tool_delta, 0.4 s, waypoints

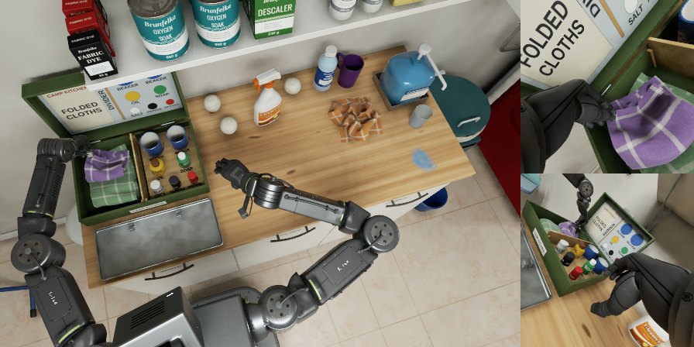R -94 1003 380, -27 94 23, -71 -35 61, 53, tips 12 6 104, 18 72 106, 4 72 105, -10 72 102, -23 72 92. L -563 1098 499, 1 99 -14, 12 -14 -98, 0, tips 12 -36 105, 18 -42 105, 4 -40 106, -10 -38 102, -23 -39 91. Base. Camera 2077, 1 93 37, 100 -1 0

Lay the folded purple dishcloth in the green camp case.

R500500500t500500500i500500500m500500500r500499500l499503499 L495491510t504473488i498515493m500509495r500500500l500500500 B500500500
